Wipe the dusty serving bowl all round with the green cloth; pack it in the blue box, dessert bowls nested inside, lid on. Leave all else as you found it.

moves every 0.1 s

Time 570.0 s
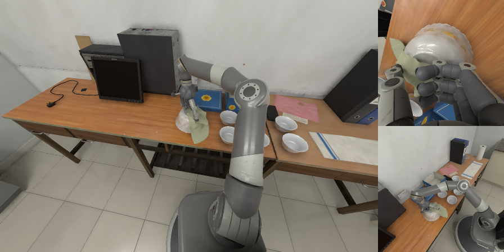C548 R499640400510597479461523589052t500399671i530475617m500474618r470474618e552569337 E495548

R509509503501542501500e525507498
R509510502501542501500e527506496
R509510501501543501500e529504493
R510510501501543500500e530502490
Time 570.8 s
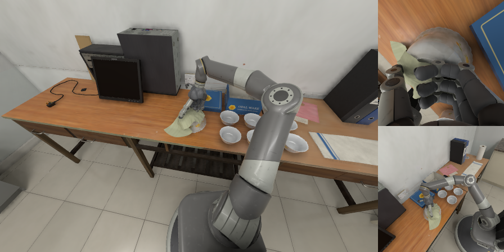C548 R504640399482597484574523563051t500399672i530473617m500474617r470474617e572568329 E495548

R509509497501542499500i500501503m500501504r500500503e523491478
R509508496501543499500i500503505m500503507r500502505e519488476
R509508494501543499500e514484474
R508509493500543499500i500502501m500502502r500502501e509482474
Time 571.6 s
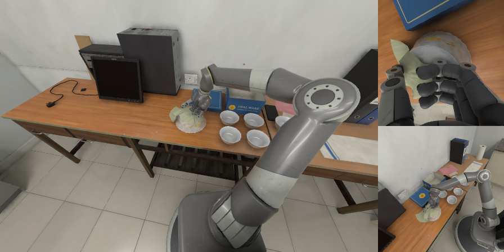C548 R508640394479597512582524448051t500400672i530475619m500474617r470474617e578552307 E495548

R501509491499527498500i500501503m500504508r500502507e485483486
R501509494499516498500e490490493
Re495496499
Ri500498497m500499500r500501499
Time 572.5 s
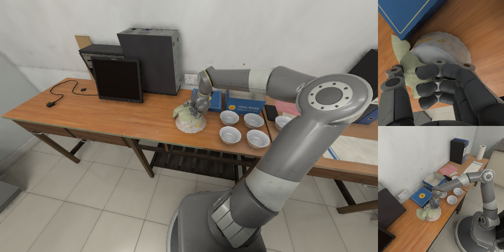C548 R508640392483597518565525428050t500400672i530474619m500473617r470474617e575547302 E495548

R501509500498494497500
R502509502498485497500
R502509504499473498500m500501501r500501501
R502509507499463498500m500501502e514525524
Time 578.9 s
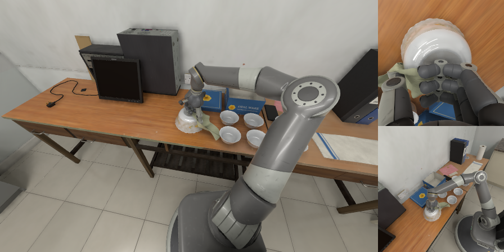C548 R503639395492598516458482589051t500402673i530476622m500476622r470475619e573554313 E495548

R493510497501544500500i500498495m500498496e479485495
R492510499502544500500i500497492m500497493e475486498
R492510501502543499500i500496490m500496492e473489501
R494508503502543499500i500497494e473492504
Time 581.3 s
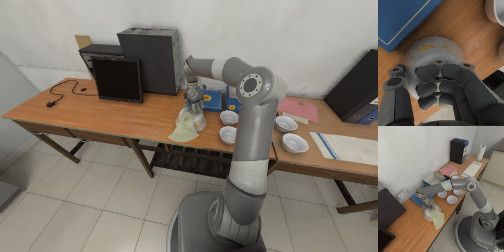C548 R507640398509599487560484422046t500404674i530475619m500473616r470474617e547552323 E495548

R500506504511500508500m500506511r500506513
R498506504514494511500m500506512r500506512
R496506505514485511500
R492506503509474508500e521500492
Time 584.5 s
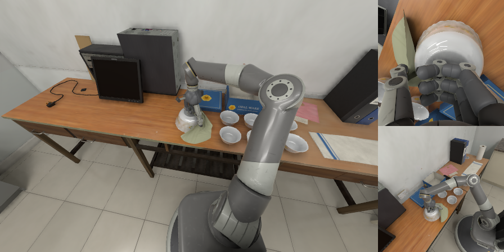C548 R504640392505599491458510590044t500407676i530475619m500474621r470474622e564558323 E495548

hold
hold
R501497501
R501491501500498500500
R502492503500488501500m500500496r500499495
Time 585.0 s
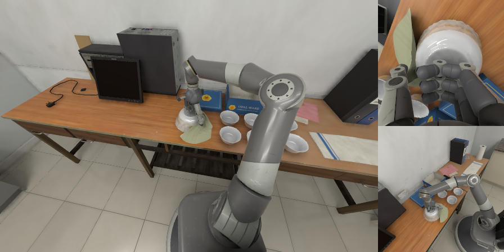C548 R505638392505599491454510588045t500407676i530475619m500476624r470476625e564557322 E495548

R502495505500476501500
R502501507499471500500m500499496e499505506
R501505507500473500500e500507507
R500510505502484501500e504506504
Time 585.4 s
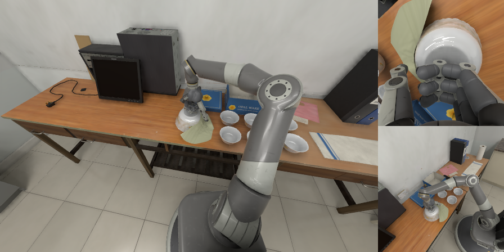C548 R506638394507599493425510566045t500407676i530475619m500475619r470475619e564559324 E495548

R498512503503495503500
R496510503506499508500
R495507503510500512500r500501501
R496508503511501513500i500502504m500502505r500502504
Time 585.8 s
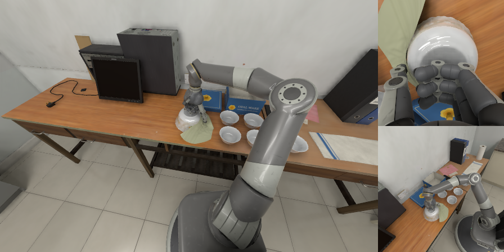C548 R504641397494600505422492562043t500407676i530473615m500473616r470474616e572560322 E495548

R495509503509501512500i500503508m500503508r500503507
R496509502505500508500i500504511m500505511r500504510
Ri500506512m500506512r500505511
Ri500506512m500506512r500506511
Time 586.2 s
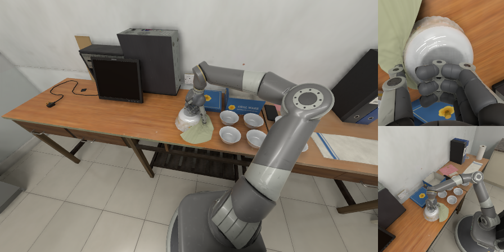C548 R503640397486598511423482561048t500404674i530475620m500475620r470475620e580562318 E495548

hold
hold
hold
R496512501500509500500
R496511499500519500500e498497498
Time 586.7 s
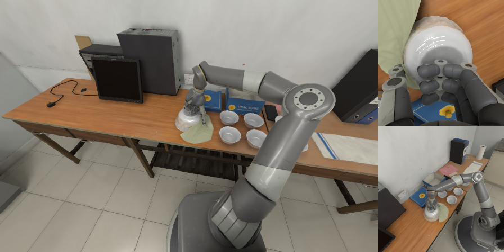C548 R503639397486598513426481565050t500403674i530476623m500476623r470477623e579561317 E495548

R495511496500529500500e495493496
R495512494500537501500e490488494
R493512494500541501500i500496491m500495490r500494491e486486495
R493512495500542501500i500495488m500495488r500494490e482487497
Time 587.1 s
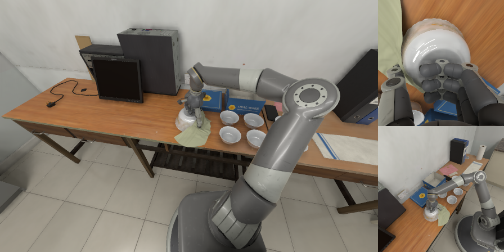C548 R503639396493598517459481589054t500401673i530477625m500478626r470480627e575555314 E495548

R493512498501542501500i500495488m500495488e480489499
R495509500502542501500i500497491m500496490r500498497e479490501
R495508502502542501500i500499498m500498497e478491503
R496507504502542500500i500501505m500500504e477494506
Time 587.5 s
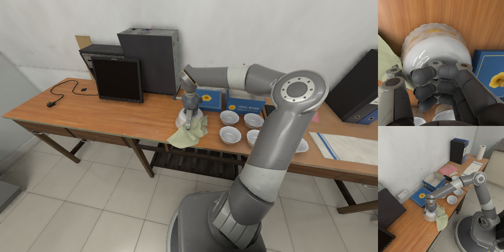C548 R501641394505598516526483595049t500400672i530472610m500472610r470474613e565551314 E495548

R497506506502542500500e478498507
R498506507502542500500i500505511m500505511e480500509
R501507509502542499500i500505513m500505513e481502511
R503507510502542499500i500505512m500506512e482504512
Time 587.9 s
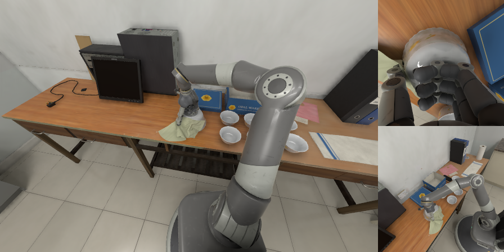C548 R499640395513599511576483562049t500401673i530473616m500473616r470474615e556550318 E495548

R506508509501542498500i500506512m500506512e484506512
R508509508500542498500i500507512m500506512e486508513
R510510508500542498500i500506510e489508513
R512510506499542498500e491509513
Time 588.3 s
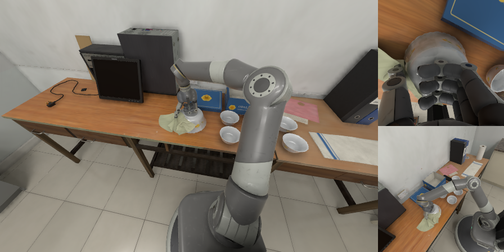C548 R500640398517598502598483506049t500403674i530477623m500476622r470474616e550552322 E495548

R514511504498542498500e495509511
R516511502498542498500e498508509
R516511499498542499500e501507506
R515511496498540499500e504505504
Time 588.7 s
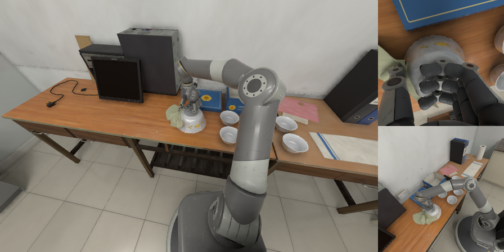C548 R504640399515599492584483448049t500403674i530478626m500476622r470474616e549554324 E495548

R513510495498533499500i500495489m500498494e505503503
R511510495498524499500m500497492e505502502
R507509496498513499500m500497493
Rm500497500
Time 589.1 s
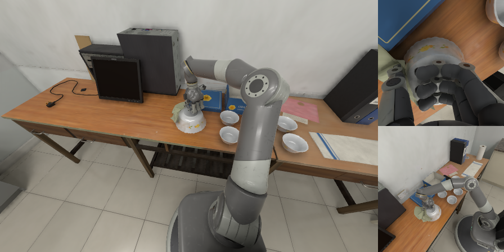C548 R507640397511599487561483423048t500401673i530474617m500473614r470473614e551554324 E495548

Rm500500506
Rm500503510
R502507499498499498500m500505512
R500508500498492498500m500506513
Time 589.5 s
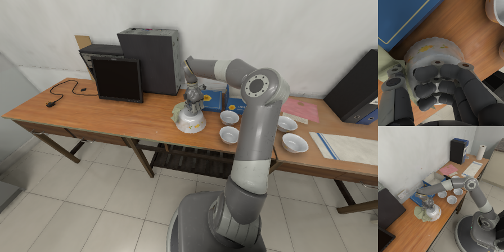C548 R507640397511599487561483422047t500402673i530473615m500472615r470474614e551554324 E495548

R497509500498482498500
R494510500498470499500
R490510499498461499500m500502503e497503503
R488511497498457498500e498502502
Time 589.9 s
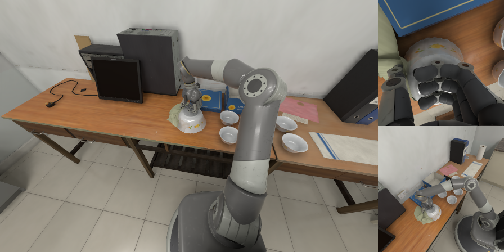C548 R505640399515599493587484453051t500402673i530473615m500476619r470474615e549554324 E495548

R489511496498456497500m500498500e499500499
R491510494499456497500m500497503e502497496
R494510493499456498500m500497503e506496494
R496510491499456498500e509495492
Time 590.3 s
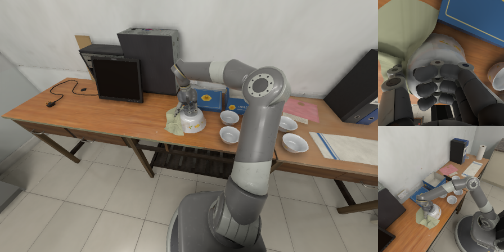C548 R500640398517599504597483516048t500401673i530473615m500473616r470473614e551552322 E495548

R498510491500456497500e512495491
R502509492500457497500m500504505e516496490
R504509493500457498500m500506508e519497489
R506509494501457499500m500506509e522499489
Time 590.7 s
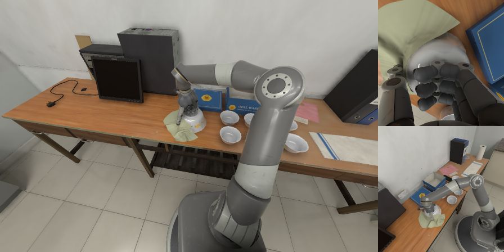C548 R499640396513598512573482566048t500402673i530473614m500473615r470473614e558550317 E495548

R508509496501457499500m500506511e524502490
R510510498501457499500m500506512e526505493
R511510500501457499500m500505511e528509496
R511510503501457499500e528513499
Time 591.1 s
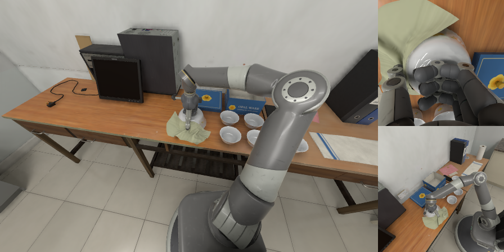C548 R500640394501598518509482598051t500402673i530473615m500476619r470474615e568551314 E495548

R509510505501457500500m500496501e527516502
R508510508501458500500m500494500e526519505
R507510509501459500500m500493499e522521508
R504510509502459501500m500495501e519521510
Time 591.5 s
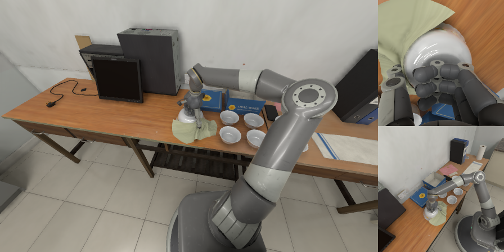C548 R502640395491598515448483584046t500401673i530473614m500471615r470473614e577558316 E495548

R501509510502459501500m500500506e515522513
R498509511501458501500m500506510
R495509510501458501500
R493509509501459502500
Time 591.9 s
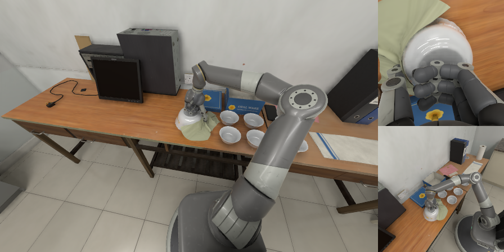C548 R501640398484598507409482537046t500401673i530473613m500470615r470473614e579565321 E495548

R491509508500459502500m500507505e497521521
R489509506500458501500m500507505e493520522
R486509503500458501500m500507506e488516520
R485509500499457501500m500506511e484513519
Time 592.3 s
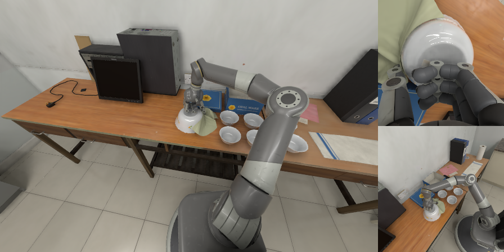C548 R498641399483598496404482476050t500402673i530473613m500475614r470474615e575571329 E495548

R484509497499457501500m500506512e482510517
R484509494499457501500e482508515
R484509490498457501500e482506513
R486509486498457501500e484503510
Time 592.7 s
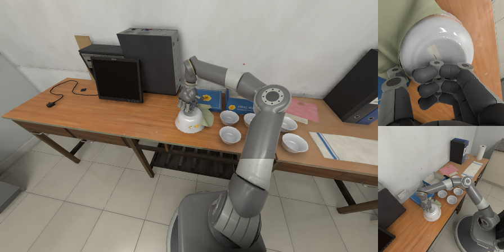C548 R493641398489598486439483423051t500402673i530473613m500476615r470474616e567572334 E495548

R488509483498457501500e486501506
R491509483498463500500e489501504
R494509485498471500500
R496509489498483500500
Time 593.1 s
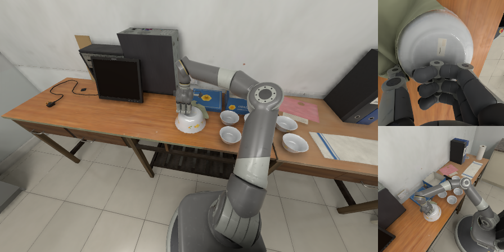C548 R490640393497599483485483403051t500402673i530473613m500476615r470474616e562571335 E495548

R499509493497494500500m500498504
R500509495497499500500m500497503
R500509496m500496502
Rm500497503
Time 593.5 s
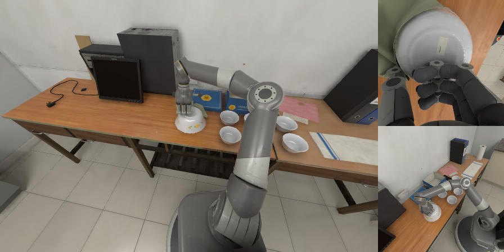C548 R490640391499599483496483402050t500401673i530473613m500474615r470474616e562570335 E495548

Rm500499505
R500509500497507500500m500502508
R500508502497515500500
R502509506497526500500
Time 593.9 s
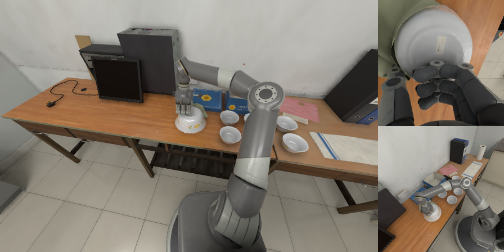C548 R490640392497599484490483402048t500401673i530473613m500473616r470474616e562570335 E495548

R505509510497537500500m500502504e511510503
R510510512496543500500m500502504e516511501
R513510510496544500500m500502505e518509498
R513509507497544501500m500501507e521506495
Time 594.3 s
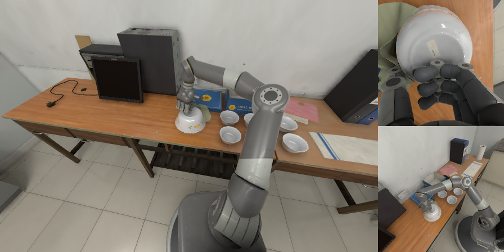C548 R492640397488599488436483425051t500401673i530473614m500475617r470474616e567572334 E495548

R513509505497544501500e523504491
R514510502497545502500m500499505e523502489
R513510499497544502500m500498504e523500486
R511510497498544502500m500498503e521498485
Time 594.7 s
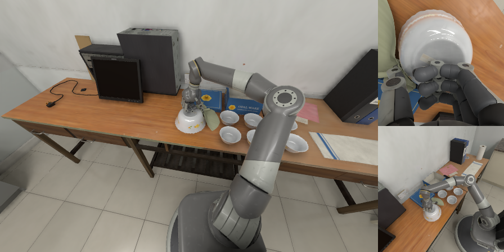C548 R497640400483599498404483478050t500401673i530473614m500475618r470474616e575570328 E495548

R509510495498544502500m500498503e519495484
R508510493498543503500m500498504e515493484
R506509492499542503500m500500506e512491484
R503509491499542503500m500502508e508490484
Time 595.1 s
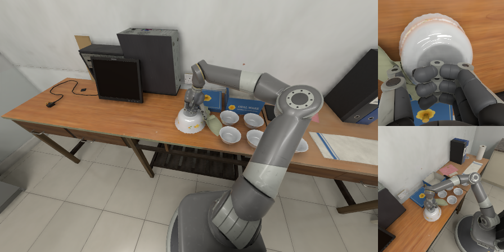C548 R501640398484598507407482532048t500401673i530473614m500472616r470474616e579565321 E495548

R501509491500541502500m500505510e503488486
R499509491500542502500m500507511e498487487
R497510492500543502500m500507511e493486489
R495510493501543502500e487485492
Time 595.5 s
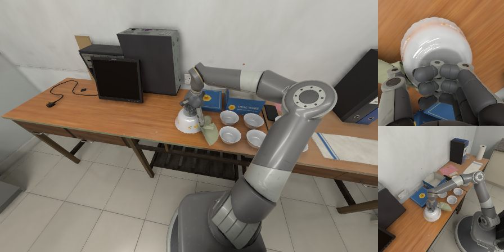C548 R502640395491598516450482585051t500401673i530473614m500475619r470474616e577558315 E495548

R493510494501543501500e483485494
R492511497501543501500m500501507e479487498
R492511499501543501500m500499504e477489501
R493511501501543500500m500496502e476492504
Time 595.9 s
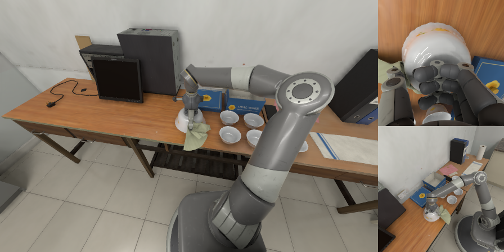C548 R500640393501598517510482598051t500401673i530473614m500476620r470474616e568551314 E495548

R494510503502543499500m500495500e475495507
R496510505502543499500m500495500e475497509
R498509507502543499500m500498503e477500511
R500509508501543499500m500502507e478503512
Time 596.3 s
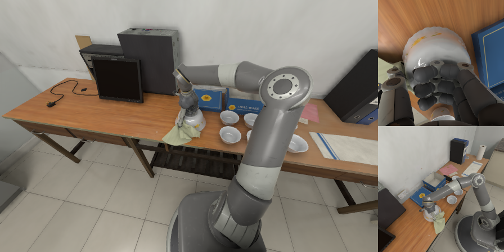C548 R499640394511599513566483573045t500401673i530473614m500469615r470474614e558550317 E495548

R502509509501543498500m500506510e480505513
R504509509501544498500m500506508e483506513
R507509508501544498500m500507507e486507513
R510509507501543497500e489508512
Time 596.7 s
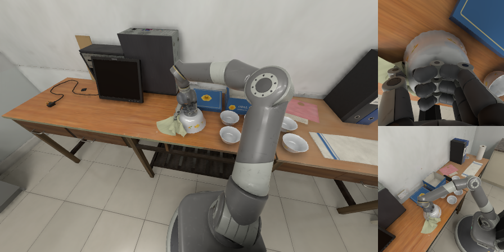C548 R499640396516599503597483519046t500402673i530473614m500472615r470474614e551552322 E495548

R512509506500543497500e492508511
R514509505500543498500e495507509
R516509503500543498500e498506507
R516509499499543498500m500501505e501504505
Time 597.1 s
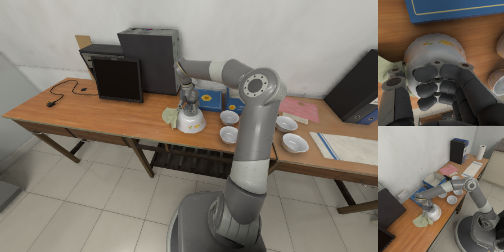C548 R503640398515599493589483457048t500402673i530473614m500474615r470474614e549554324 E495548

R515509496499543498500m500502509e504502502
R514509494498539498500m500503510e505501500
R512509493498531498500m500505512e505501499
R509509494498520498500m500506513
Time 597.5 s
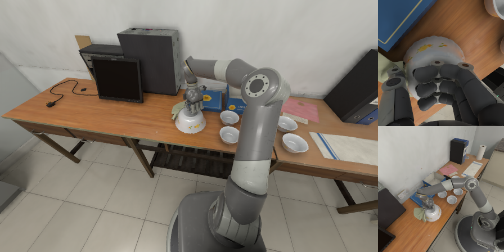C548 R507640396509599486553483417048t500402673i530473614m500473615r470473614e551553323 E495548

R507509495498509498500
R503509497
R503509497
hold
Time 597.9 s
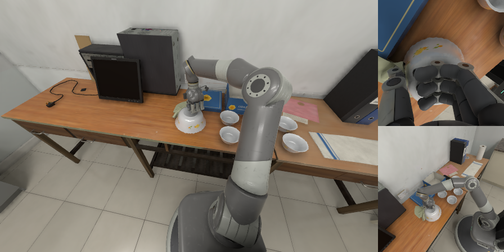C548 R507640396508599485547483413048t500402673i530473614m500473617r470474615e551553323 E495548

R503508495
R503506493
R503504485
R502504474m500501502
